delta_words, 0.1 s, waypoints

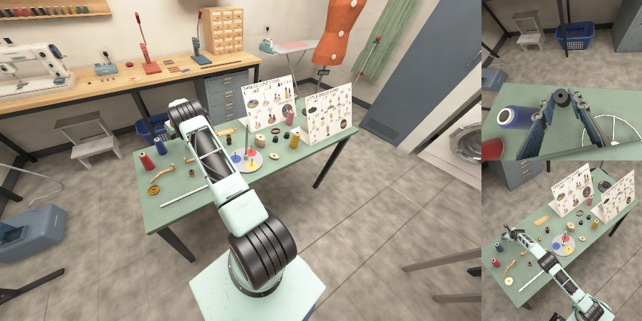R -421 624 783, -48 76 43, 66 -1 75, 34. Base. Camera 704, 0 74 67, 100 0 0

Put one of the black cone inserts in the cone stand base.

R right 60 up 37 away 6 ccw 6 close 34 B500500500
